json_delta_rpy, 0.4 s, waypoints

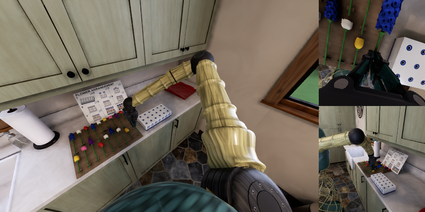R 721 -168 100, 14 2 -99, 13 -99 0, 5. Base. Camera 121 -46 762, 65 -41 -64, -53 -85 0

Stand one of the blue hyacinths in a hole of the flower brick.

{"arm": {"position": {"x": 33.6, "y": -86.8, "z": 46.3}, "rotation": {"roll": 3.2, "pitch": -23.4, "yaw": -0.5}, "grip": 0.00}, "base": {"forward": -0.1, "left": 0.0, "turn_left": 0.0}}
